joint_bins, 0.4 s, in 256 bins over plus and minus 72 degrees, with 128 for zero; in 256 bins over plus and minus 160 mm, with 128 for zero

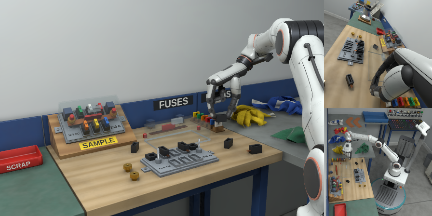R joints 86 47 54 -1 121 -140, 243 -591 94, 6 20 -98, 96 25 11, 17, tips 21 40 177, 22 94 178, 10 62 91, -14 58 81, -31 59 74. Torso joints 402. Base. Camera 310 536 415, 12 -96 -26, -99 -12 -2

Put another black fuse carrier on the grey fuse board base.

127 95 172 153 88 159 5 128 128 128 128 128 128 128 129 127 127 129 127 128 128 127 128 128 128 128
